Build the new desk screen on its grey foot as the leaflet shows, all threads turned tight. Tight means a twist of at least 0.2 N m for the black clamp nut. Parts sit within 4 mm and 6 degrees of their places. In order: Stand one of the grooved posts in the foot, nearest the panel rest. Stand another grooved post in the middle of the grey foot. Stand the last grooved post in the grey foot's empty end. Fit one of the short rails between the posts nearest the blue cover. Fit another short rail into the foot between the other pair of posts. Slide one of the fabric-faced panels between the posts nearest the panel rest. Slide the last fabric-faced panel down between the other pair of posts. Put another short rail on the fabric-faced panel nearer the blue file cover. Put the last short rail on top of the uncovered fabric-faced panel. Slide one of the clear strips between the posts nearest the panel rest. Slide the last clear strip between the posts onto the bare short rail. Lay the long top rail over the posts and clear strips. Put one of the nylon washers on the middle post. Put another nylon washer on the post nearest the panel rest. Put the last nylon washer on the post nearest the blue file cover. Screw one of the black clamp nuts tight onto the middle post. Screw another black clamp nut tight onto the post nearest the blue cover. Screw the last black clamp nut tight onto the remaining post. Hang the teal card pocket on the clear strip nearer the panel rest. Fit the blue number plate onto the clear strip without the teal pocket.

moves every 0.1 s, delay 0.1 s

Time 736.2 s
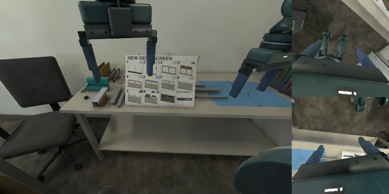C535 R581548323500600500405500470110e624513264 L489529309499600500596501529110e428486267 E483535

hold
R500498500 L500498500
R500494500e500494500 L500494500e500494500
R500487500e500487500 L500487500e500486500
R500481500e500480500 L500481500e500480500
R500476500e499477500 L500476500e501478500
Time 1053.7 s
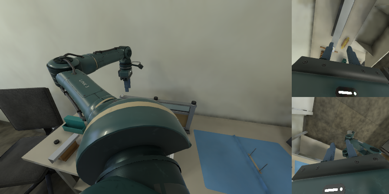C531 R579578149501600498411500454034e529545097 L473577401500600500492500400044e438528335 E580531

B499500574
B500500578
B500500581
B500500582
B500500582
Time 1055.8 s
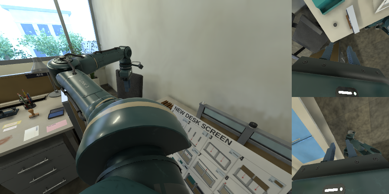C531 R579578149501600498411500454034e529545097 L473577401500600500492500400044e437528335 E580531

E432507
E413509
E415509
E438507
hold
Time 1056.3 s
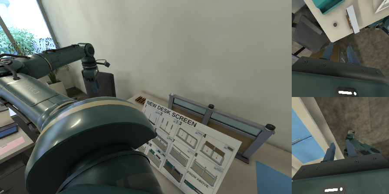C533 R600578177501600499429500429034e567545112 L422577385500600500522500402044e408528311 E562532

hold
hold
hold
hold
hold
L500506501500495500500
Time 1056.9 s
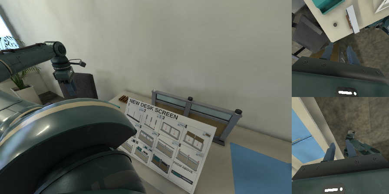C534 R605577189502600499438500421034e581545121 L404576374500600500534500406044e399527299 E555533

L500512503500489500500
L501522505500482500500
L501529507500476500500
L502535508500470500500
L502538509500467500500
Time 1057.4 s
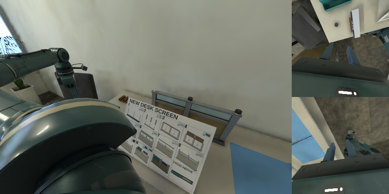C534 R605577189502600499438500421034e581545121 L404584376500600500555500417044e399529301 E555533

L501540510500466500500
L501540510501466500500
L501540509501466500500
L502540509500465500500
L502539509500466500500
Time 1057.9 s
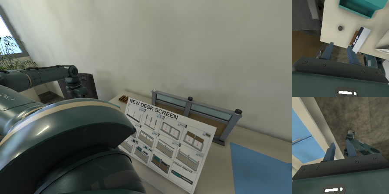C534 R605577189502600499438500421034e581545121 L405605381500600500593500462044e400534307 E555533

L502539509500466500500
L501540509500465500500
L502539509500466500500
L501536509500469500500
L501533508501474500500
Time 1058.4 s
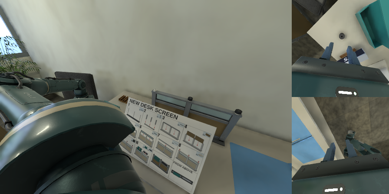C534 R605577189502600499438500421034e581545121 L406626386500600500597500523044e404540317 E555533

L501527505501483500500
L500521502500492501500
L500512500500497500500
hold
L500500499500500500500
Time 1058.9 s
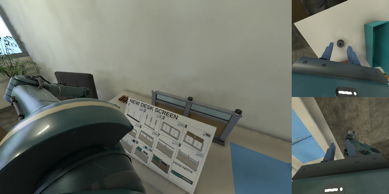C534 R605577189502600499438500421034e581545121 L406639388500600500587500549044e408544324 E555533

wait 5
L501500500
hold
hold
hold
L500506500
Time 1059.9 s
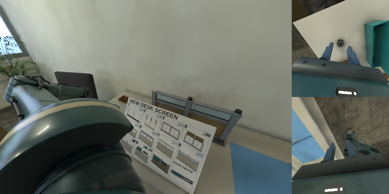C534 R605577189502600499438500421034e581545121 L406639388500600500587500549044e408544324 E555533

L500512500
L500514501
L499513500
L500512500
L500511500
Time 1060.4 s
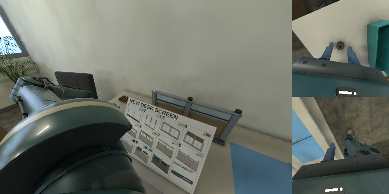C534 R605577189502600499438500421034e581545121 L406644388500600500587500549044e410546326 E555533

L500507500
hold
hold
L500500500500500500471
hold
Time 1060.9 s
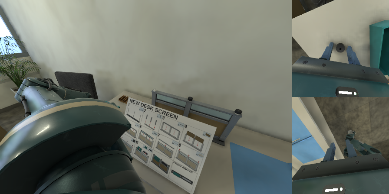C534 R605577189502600499438500421034e581545121 L406647388500600500587500549044e411547327 E555533

hold
hold
hold
hold
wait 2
L500490500
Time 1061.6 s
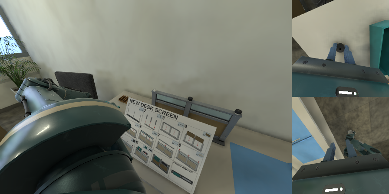C534 R605577189502600499438500421034e581545121 L406647388500600500587500549023e411547327 E555533

L501480500
L504471501500499500500
L512468502500497500500
L527465505500494500500e495488492
L540463507500490500500e498491497
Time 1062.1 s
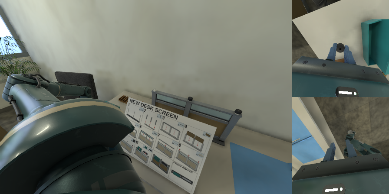C534 R605577189502600499438500421034e581545121 L410635388500600500586500551023e408542323 E555533

L549461509500488500500
L551461509500487500500
L554460510500487500500
L554461510499487500500
L555463510499487499500
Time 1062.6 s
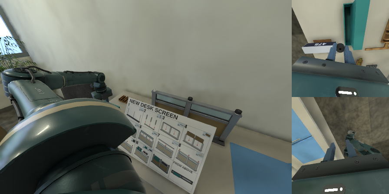C534 R605577189502600499438500421034e581545121 L435614393499600500573500569023e409538324 E555533

L556465511500486499500
L556467511500486500500
L558469510500486500500
L560472511500485500500
L561476511500485500500
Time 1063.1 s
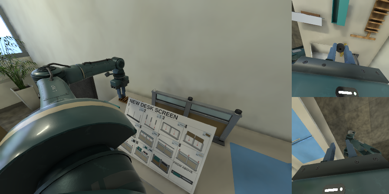C534 R605577189502600499438500421034e581545121 L465596398499600500554501584023e419540336 E555533

L563479512500484500500
L563482512501484500500
L564484512501484500500e553507526
L564485511500485500500e557503523
L558487510500486500500e554499516
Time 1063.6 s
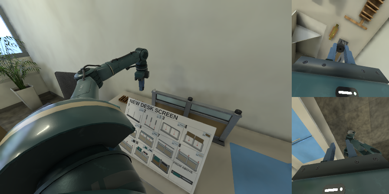C534 R605578189502600499438500421034e581545121 L498586404499600500528501596023e443547351 E555533

L550490509501488500500
L534498507501492500500
L519507504500496500500
L507507502500498499500
hold
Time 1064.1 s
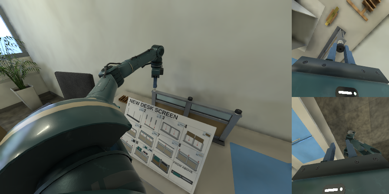C534 R605577189502600499438500421034e581545121 L517584408499600500513501599023e464546357 E555533

hold
hold
hold
L500502500
L500503500
L500504500
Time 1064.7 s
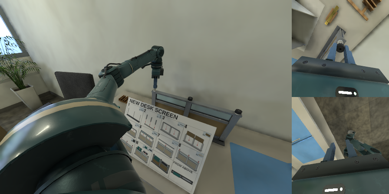C534 R605577189502600499438500421034e581545121 L517585408500600500512500599023e464546356 E555533

L499505500500500501500
L499505500
L500504500
L501504500
L500504500
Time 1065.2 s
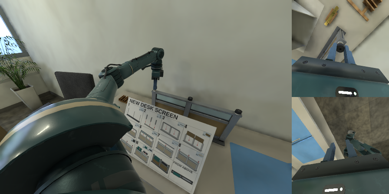C534 R605577189502600499438500421034e581545121 L517587408499600500512500599023e464547356 E555533

L500504500
L500504500
L500504500
L500504500
L500503500
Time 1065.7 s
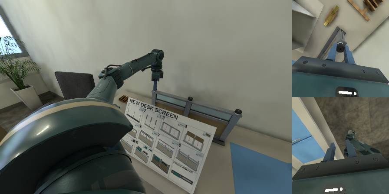C534 R605577189502600499438500421034e581545121 L516589408499600500512500599024e464548356 E555533

hold
hold
L500500500
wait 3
L501501500500511500505
L501502500500524500500
L501502500499539500500
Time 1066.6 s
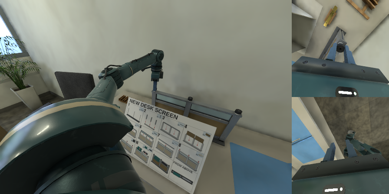C534 R605577189502600499438500421034e581545121 L516589408499600500522500598024e464548356 E555533

L501502500499550500500
L501502500499556500500
L501502499499557500500
L501502499499556500500e498496500
L501502499499557500500
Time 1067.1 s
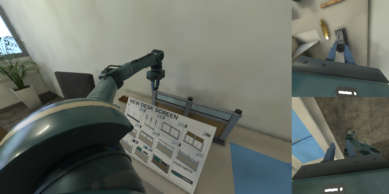C534 R605577189502600499438500421034e581545121 L517590408499600501590501544024e464548356 E555533

L500502499499557500500
L500502499499557500500
L500502499499556500500
L500502499499557501500
L500502499499557501500
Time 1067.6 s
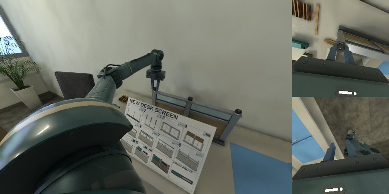C534 R605577189502600499438500421034e581545121 L517590408500600501580501439024e463547356 E555533

L500502499499557501500
L500501499499556501500e500497500
L500501500499556501500
L500501500499556500500
L500501500499556500500
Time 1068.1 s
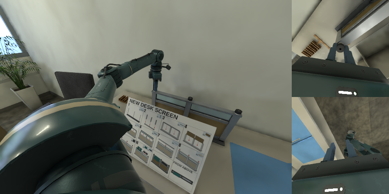C534 R605577189502600499438500421034e581545121 L517590408499600500502500400024e463547356 E555533

L500501500499557500500
L500501500500557500500
L500501500500556500500e499496501
L500501500499556500500
L500501500499556500500
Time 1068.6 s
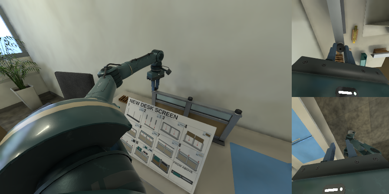C534 R605577189502600499438500421034e581545121 L517590408499600500416500445024e463547356 E555533

L500501500499556500500
L500501500500556500500
L500501500500554500500
L500501500499545500500
L500501500499533500500
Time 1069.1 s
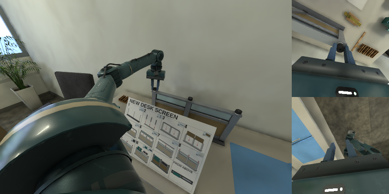C534 R605577189502600499438500421034e581545121 L517590408499600500408499539024e463547356 E555533

L501501500500518500500
hold
hold
hold
L501501500500488500510
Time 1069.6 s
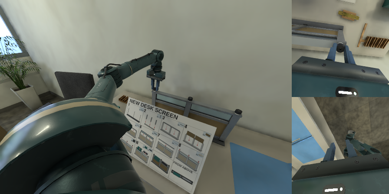C534 R605577189502600499438500421034e581545121 L517590408499600500419500559024e463547356 E555533

L501501500500475500500e501498501
L500500500500460500500
L499499500500449500500
L499500500500443500500
L500501501501442500500
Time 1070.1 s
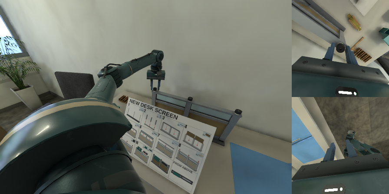C534 R605577189502600499438500421034e581545121 L517590408500600499400500500034e463547356 E555533

L500500500501442501500e500497501
L500499500500442500500
L500499500500442500500
L500500500500442500500
L500501500501441500500
